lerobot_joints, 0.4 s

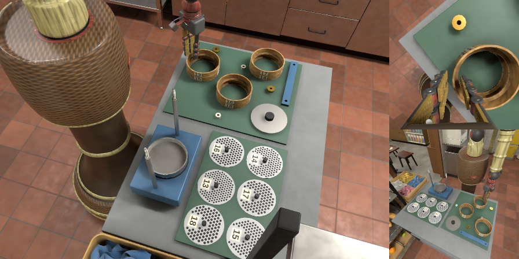R joints -11 27 42 104 -1 7 -19, 446 83 65, 0 0 -100, 52 -85 0, 26. Torso joints 426. Base. Camera 329 -854 959, 7 54 -84, 99 -14 0
{"j1.pos": -11.3, "j2.pos": 27.0, "j3.pos": 41.5, "j4.pos": 104.3, "j5.pos": -1.5, "j6.pos": 6.7, "j7.pos": -18.7, "grip.pos": 20, "t1.pos": 426.4, "forward.pos": 0.0, "left.pos": 0.0, "turn_left.pos": 0.0}

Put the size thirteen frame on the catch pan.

{"j1.pos": -11.4, "j2.pos": 27.0, "j3.pos": 41.5, "j4.pos": 104.4, "j5.pos": -1.5, "j6.pos": 6.7, "j7.pos": -18.5, "grip.pos": 0, "t1.pos": 426.4, "forward.pos": 0.2, "left.pos": 0.1, "turn_left.pos": 0.0}
